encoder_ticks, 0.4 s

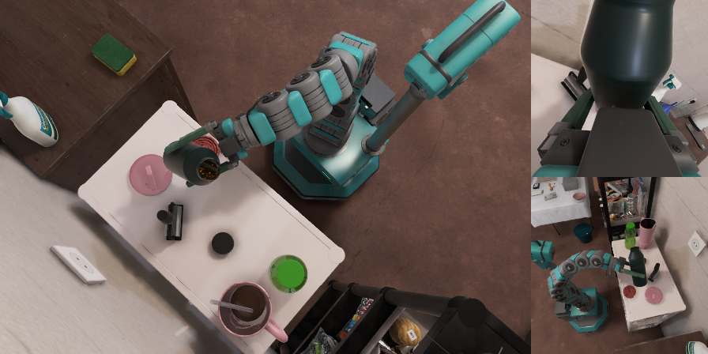R joints -20 -3 3 16 -49 20 1, 547 -67 1072, 92 -32 -23, -16 -83 54, 75. Torso joints 113. Camera 568 212 1974, -15 -15 -98, -73 68 0
1823,2009,2082,2235,1488,2272,2059,75,113

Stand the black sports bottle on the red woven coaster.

1827,1987,2120,2243,1534,2291,2132,70,113
